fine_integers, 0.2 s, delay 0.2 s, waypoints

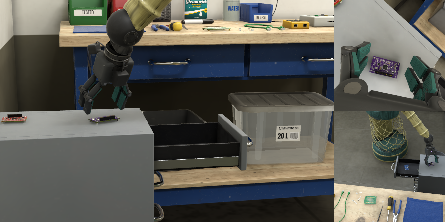R 990 -152 150, 48 -17 -86, -33 -95 0, 86. Camera 58 896 456, 56 -80 -23, -82 -57 0
98981,-15216,15046,29054,-4841,7964,8590

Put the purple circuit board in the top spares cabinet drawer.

99009,-15180,13200,29031,-4834,8032,8591
